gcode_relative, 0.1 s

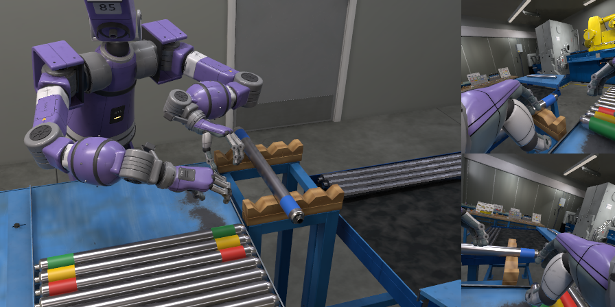R 661 -79 1054, -1 54 -84, 71 59 38, 50, tips 15 14 124, 21 79 125, 4 80 125, -13 80 122. L 564 39 1054, 56 -15 -81, -71 -59 -38, 50, tips 15 -14 124, 21 -79 125, 4 -80 125, -13 -80 121. Base. Camera 1558 -799 1843, -65 56 -50, 64 76 2

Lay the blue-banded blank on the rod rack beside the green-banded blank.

T1 G91 G1 X0.0 Y0.0 Z0.0 A0.0 B0.0 C0.0 S50.0
T2 G91 G1 X0.0 Y0.0 Z0.0 A0.0 B0.0 C0.0 S50.4
M100 (base) -1.5 -15.7 3.5
